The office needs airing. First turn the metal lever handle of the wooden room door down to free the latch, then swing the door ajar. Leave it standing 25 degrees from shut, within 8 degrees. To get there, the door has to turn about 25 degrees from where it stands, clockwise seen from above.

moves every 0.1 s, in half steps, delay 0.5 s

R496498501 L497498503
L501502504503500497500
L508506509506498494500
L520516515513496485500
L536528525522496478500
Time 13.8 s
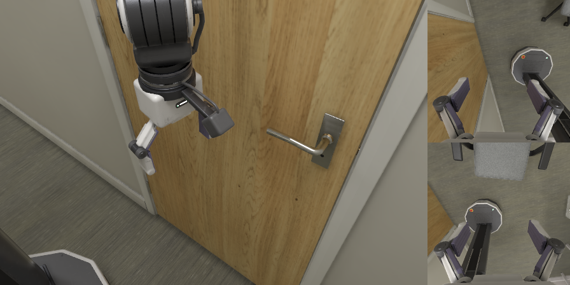C546 R371584190500600500423500436096e333475234 L484590337500600500423500436096e463511410

L549538531529494472500
R498500499 L554542535531494470500
L556542536529494470500
L556542540530494468500
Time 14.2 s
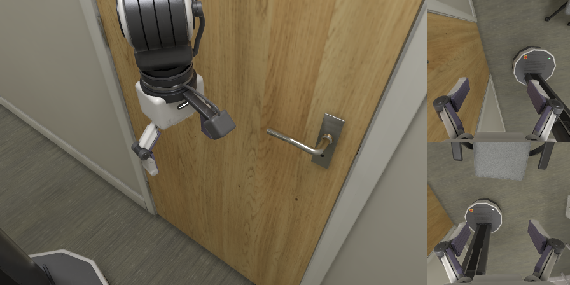C546 R371584190500600500423500436096e333475234 L486591339504600504424505435096e463509408

L556542540530494468500
L556540542532492468500
L556540542532494468500
L556538542532494468493
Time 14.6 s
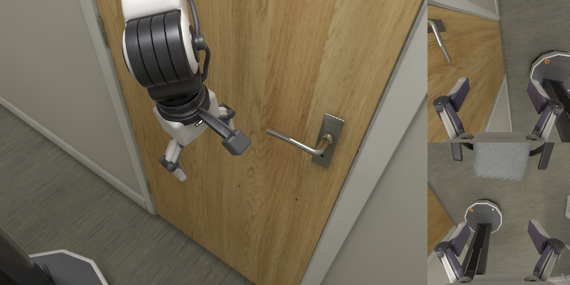C546 R371584190500600500423500436096e333475234 L496600345521595523430531436096e467503395

L555538544530494468500
L554536546530494468483
L553536549532494468500
L552534551532494468488
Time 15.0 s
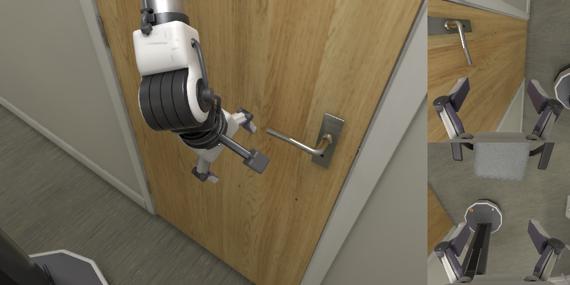C546 R371584190500600500423500436096e333475234 L507608353537583543441556442096e471504379

L550530553531492470500
L547526554529494470489
L542522552526494473500
L536518550520496479493
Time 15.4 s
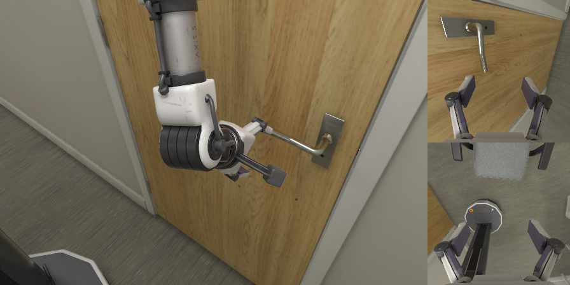C546 R371584190500600500423500436096e333475234 L518616361549564559456577454079e476512364

L530514544511498487500
L522510535
L515506524
L508502515
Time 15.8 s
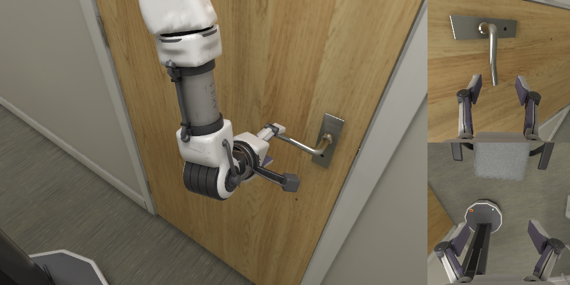C546 R371584190500600500423500436096e333475234 L528622371556541572474591468059e479526354

hold
L497498503500500500497
L497496501500500500460
L497496501500500500460
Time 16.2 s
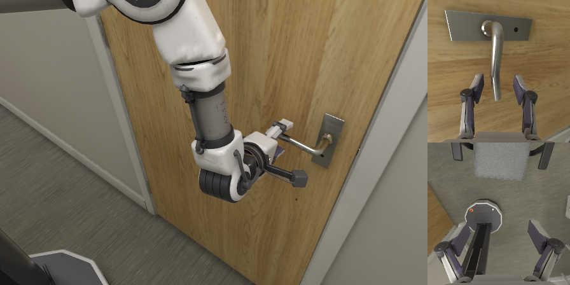C546 R371584190500600500423500436096e333475234 L533625378557535574479594472053e480532355

L499498502500500500462
L497500501
L497504501502500501500
hold
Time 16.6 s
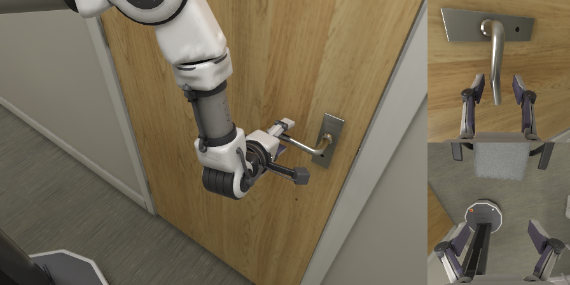C546 R371584190500600500423500436096e333475234 L534625379557535574479594473037e480532356

hold
hold
L497510501496502494500
L499516502488502485500
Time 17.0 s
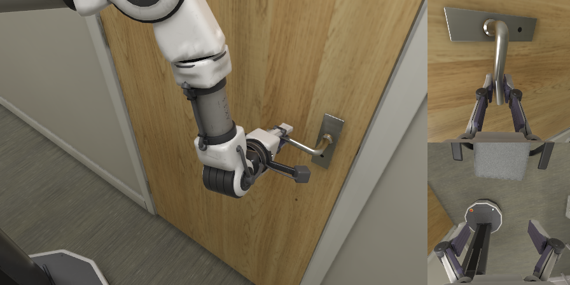C546 R370584190500600500423500436096e333475234 L534624379557534574480594472017e480532356

L500524500480502477500
L503530499478502471500
L505534497475502466500
L506536496475502466500
L508536494475502468500
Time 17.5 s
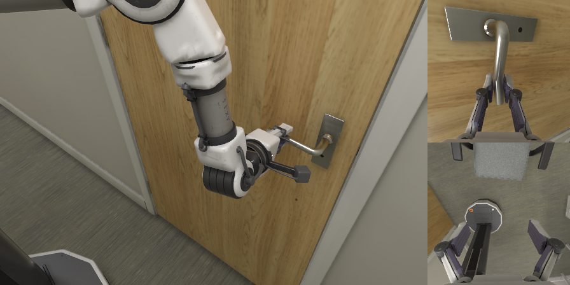C546 R370584190500600500423500436096e334475234 L534625379558534574483594470016e480533356

L511536491475502468500
L514534490475502468500
L515534488475502468500
L514528490479502474500
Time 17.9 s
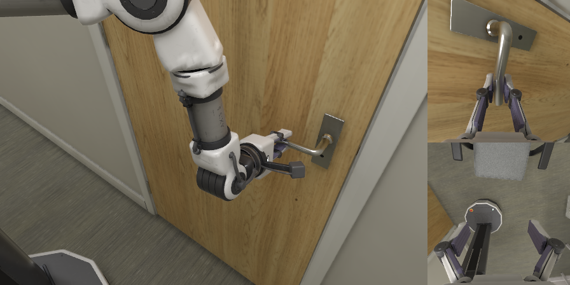C546 R370584190500600500423500436096e334475234 L535629378565532568503589455015e481537354

L512524489484502480500
L504516489
L495512484497504497500
L480508472501508503500
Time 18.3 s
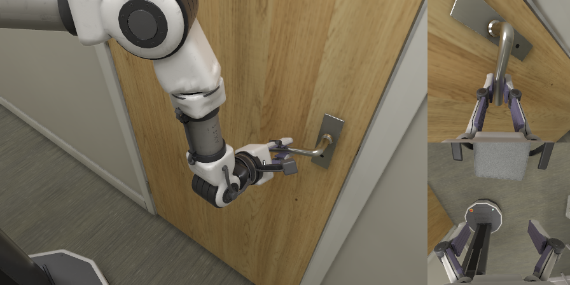C546 R370584190500600500423500436096e334475234 L536634377572528563523577440015e480544350

L467506461503510503500
R500500500 L449502451511514512500
L434494446518516521500
L424488445526516530500
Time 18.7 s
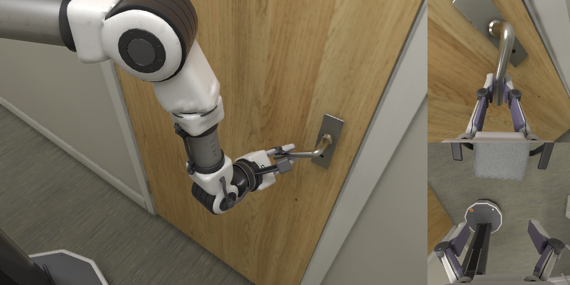C546 R370584190500600500423500436096e334476234 L538637375576524560532567433015e480547348

L419486445531516534500
L420484448533516532500
L420484450533518532500
L419482452535518533500
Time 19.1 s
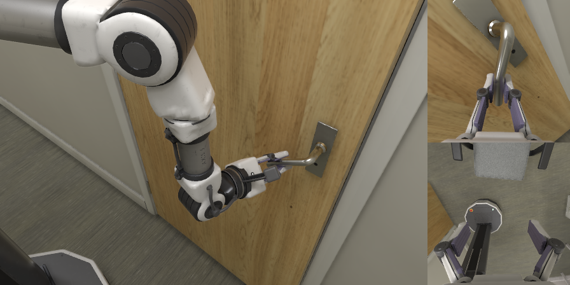C546 R370584190500600500423500436096e334476234 L530636368579525556526569433015e479544343

R500500500 L419482454536516531500
L420482454537516529500
L418482456533516526500
L418486456529518520500
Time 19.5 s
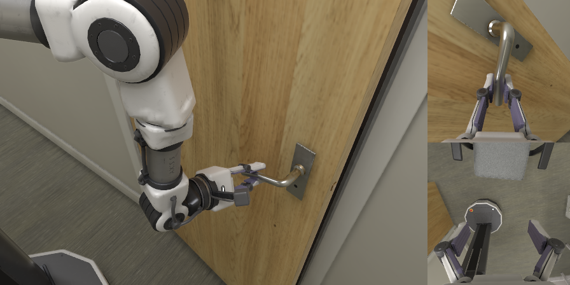C546 R370584190500600500423500436096e334476234 L515632358580530552505583444015e476537333

L421490459524516517500
L430496464519516513500
L439498469516514510500
L453502476511510506500
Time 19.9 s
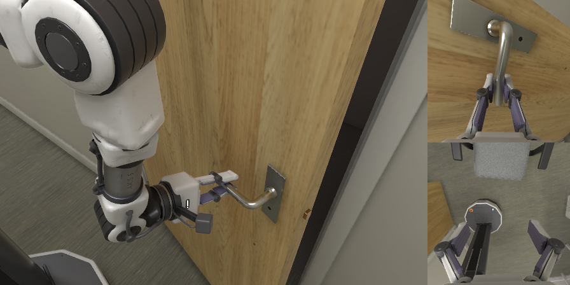C546 R370584190500600500423500436096e334475234 L499628349580533550485592463015e469532319

L464504482509508505500
L479504489507506504500
L487504494507504504530
L495504496507504504500
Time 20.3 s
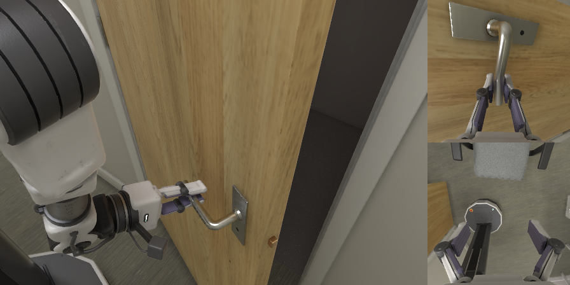C546 R370584190500600500423500436096e334475234 L484625341582534546475594476015e457531302

L496502499507502504500
L496498501
hold
hold
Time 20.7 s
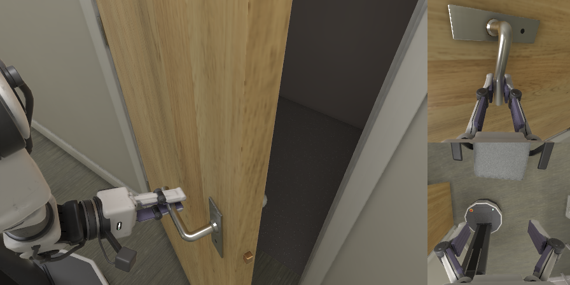C546 R370584190500600500423500436096e334475234 L478624338584534543472594480015e450532295

hold
hold
hold
hold
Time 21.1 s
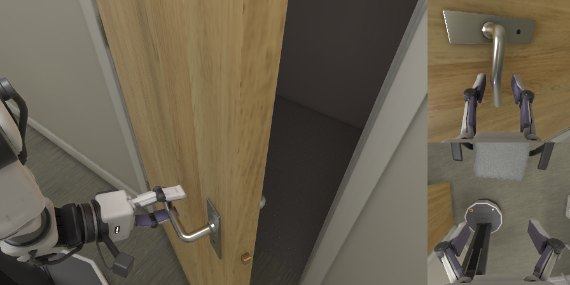C546 R371584190500600500423500436096e333475235 L477625337583534543470594483045e450532294

hold
hold
hold
hold
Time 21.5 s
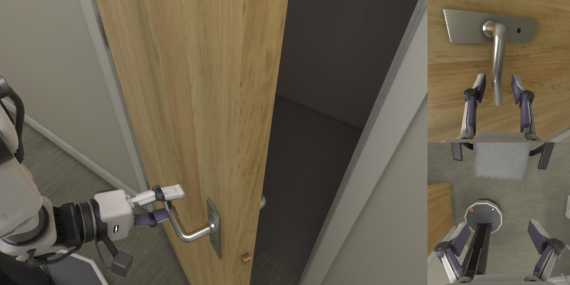C546 R371584190500600500423500436096e333475234 L477625337583534543470594483045e450532294

L497498503
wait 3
L485494495500500500522
L470488488499500502540
L448482474495500509540
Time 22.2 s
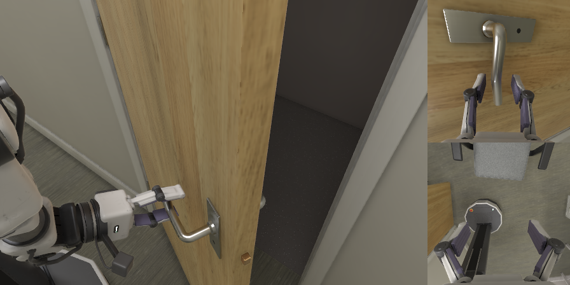C546 R371584190500600500423500436096e333475234 L477625337583534543470594483045e450532294

L431478466489500520526
L424480464485500527500
L429484468485500531500
L447492476487500527500
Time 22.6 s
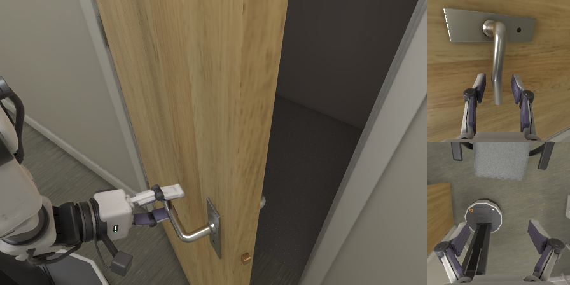C546 R371584190500600500423500436096e333475234 L476624337583534543470594483059e446531292

L465496484490500522500
L483500494
hold
hold
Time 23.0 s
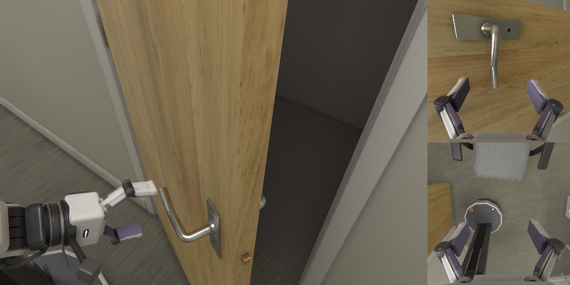C546 R370584190500600500423500436096e333475235 L463621330579547540459588477096e426520282

L499500502
hold
hold
hold
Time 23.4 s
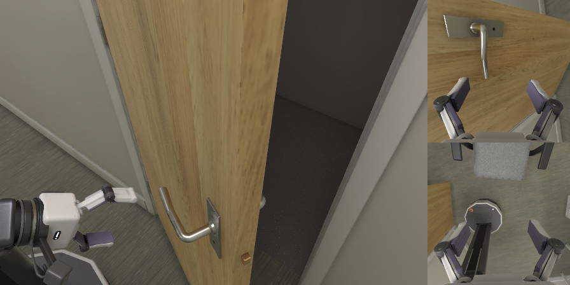C546 R370584190500600500423500436096e333475234 L457620327573558537449581473096e419515280

hold
hold
hold
hold
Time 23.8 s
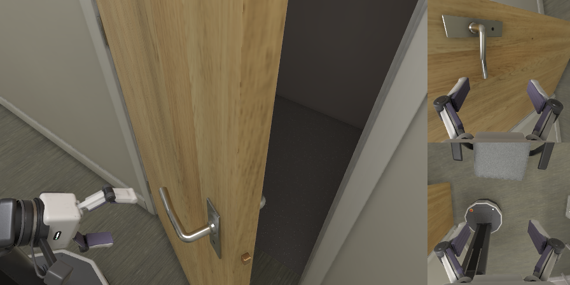C546 R370584190500600500423500436096e333475234 L457620327572558537448581473096e420515280

hold
hold
hold
hold
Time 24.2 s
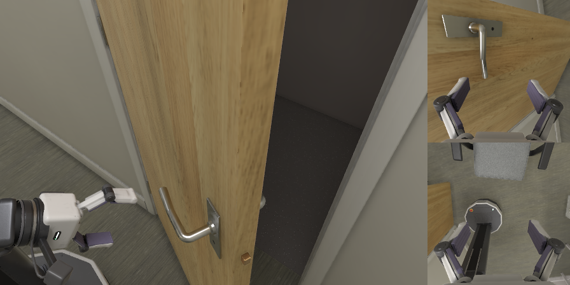C546 R370584190500600500423500436096e333475234 L457620327572558537448581473096e420515280

hold
hold
hold
hold
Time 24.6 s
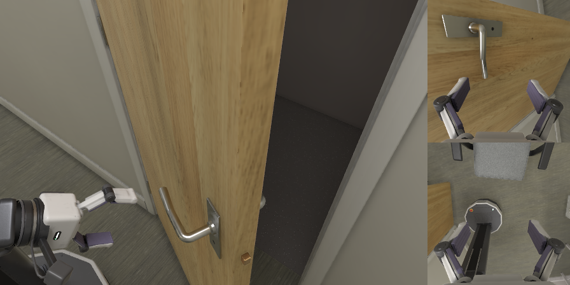C546 R370584190500600500423500436096e333475234 L457620327572558537448581473096e420515280

done
